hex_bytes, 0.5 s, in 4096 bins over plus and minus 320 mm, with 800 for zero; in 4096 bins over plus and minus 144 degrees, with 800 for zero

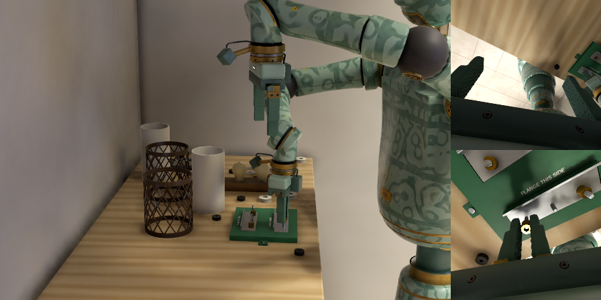R 147 646 1618, 0 100 0, 37 0 93, 13. L 79 313 1286, 0 100 0, -16 0 99, 110. Base. Camera 1593, 0 28 96, 100 0 0

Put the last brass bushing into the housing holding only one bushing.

7FE80281E800800800EFF800800800800800800000800800800
